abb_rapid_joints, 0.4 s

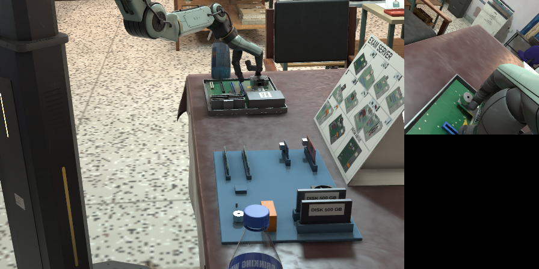R joints -11 25 63 -30 -63 53, 732 41 818, 2 -2 -100, 82 -57 3, 17, tips 19 32 149, 20 83 151, 8 52 86, -13 49 78. Torso joints 730. Base. Camera -669 -1158 1398, 64 66 -40, 71 -70 -2
MoveAbsJ [-10.6,24.8,63.4,-30.3,-62.5,53.4], vmax, fine, tool0;
g_MoveTo 16.7;
Set_thumb [19.1,31.9,148.7];
Set_index [19.7,83.0,150.7];
Set_middle [8.2,52.3,86.3];
Set_ring [-13.3,48.9,78.2];
Set_torso [730.4];
Set_base [0.0,0.0,0.0];

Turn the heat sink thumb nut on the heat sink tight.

MoveAbsJ [-12.1,29.9,54.7,-31.4,-60.3,56.7], vmax, fine, tool0;
g_MoveTo 13.5;
Set_thumb [19.2,32.1,148.7];
Set_index [20.7,77.0,149.7];
Set_middle [8.2,51.8,88.4];
Set_ring [-13.3,47.9,79.8];
Set_base [-0.3,0.0,0.1];
